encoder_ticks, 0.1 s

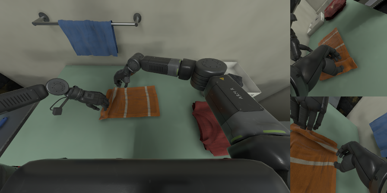R joints 83 4 -95 70 91 -45 -14, 492 149 80, 1 1 -100, 23 97 1, 23, tips 15 30 124, 21 67 125, 4 68 125, -13 67 122, -27 69 109. L joints 80 78 -98 119 110 -49 -58, 329 253 72, 0 -1 -100, -10 100 -1, 24, tips 15 -28 124, 21 -67 125, 4 -67 125, -13 -68 121, -28 -70 110. Torso joints 297. Base. Head 0 54. Camera 82 2 575, 55 0 -84, 0 -100 0
2989,2094,969,2845,3082,1540,1893,23,15,30,124,21,67,125,4,68,125,-13,67,122,-27,69,109,2960,2936,931,3398,3304,1490,1384,24,15,-28,124,21,-67,125,4,-67,125,-13,-68,121,-28,-70,110,297,0,0,2048,2048,2668

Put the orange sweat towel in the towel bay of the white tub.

2997,2104,964,2859,3081,1537,1912,24,15,27,125,21,67,126,4,67,125,-13,68,122,-27,69,109,2965,2934,934,3396,3300,1481,1393,25,15,-27,124,21,-67,125,4,-67,125,-13,-68,122,-28,-70,110,297,0,0,2048,2047,2667
